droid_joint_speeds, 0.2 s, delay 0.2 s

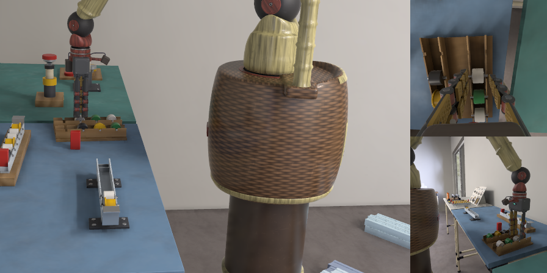R joints 22 40 34 74 0 32 -38, 620 -237 69, 0 0 -100, 28 -96 0, 40. Torso joints 398. Camera 228 1807 668, -1 -95 -31, -100 -1 7

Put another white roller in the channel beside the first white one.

[0.00, 0.01, 0.00, -0.01, 0.00, 0.00, 0.00, 0.86, 0.000]
